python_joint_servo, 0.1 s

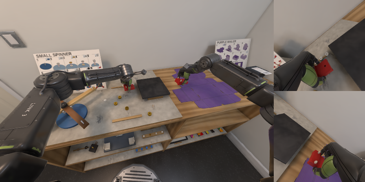R joints 85 47 -79 74 77 -60 14, 640 -282 119, 0 1 -100, 97 26 0, 26, tips 15 19 124, 15 74 125, 6 45 63, -10 42 56, -22 41 51. L joints 90 22 -97 80 54 -75 81, 620 92 65, 0 0 -100, -96 -27 0, 25, tips 15 -18 124, 14 -73 125, 6 -43 65, -10 -41 58, -21 -40 53. Torso joints 383. Base. Head 3 44. Camera 106 3 517, 72 4 -69, 5 -100 0
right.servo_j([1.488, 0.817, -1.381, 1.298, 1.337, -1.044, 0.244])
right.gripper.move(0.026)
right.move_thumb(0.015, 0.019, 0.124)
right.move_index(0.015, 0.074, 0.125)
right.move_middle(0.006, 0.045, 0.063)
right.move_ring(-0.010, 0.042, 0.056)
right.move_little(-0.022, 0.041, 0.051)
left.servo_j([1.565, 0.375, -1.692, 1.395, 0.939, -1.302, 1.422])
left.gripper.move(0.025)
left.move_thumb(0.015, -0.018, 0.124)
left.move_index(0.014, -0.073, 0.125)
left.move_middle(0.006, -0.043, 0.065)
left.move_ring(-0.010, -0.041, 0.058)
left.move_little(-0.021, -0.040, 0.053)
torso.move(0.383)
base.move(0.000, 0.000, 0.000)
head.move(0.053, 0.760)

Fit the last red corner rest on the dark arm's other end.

right.servo_j([1.488, 0.817, -1.381, 1.297, 1.337, -1.044, 0.243])
right.gripper.move(0.010)
right.move_thumb(0.017, 0.040, 0.120)
right.move_index(0.018, 0.053, 0.121)
right.move_ring(-0.011, 0.042, 0.057)
right.move_little(-0.021, 0.041, 0.051)
left.servo_j([1.569, 0.376, -1.688, 1.395, 0.943, -1.307, 1.417])
left.gripper.move(0.010)
left.move_thumb(0.016, -0.039, 0.120)
left.move_index(0.017, -0.052, 0.120)
left.move_middle(0.006, -0.043, 0.064)
left.move_ring(-0.010, -0.041, 0.057)
left.move_little(-0.021, -0.040, 0.052)
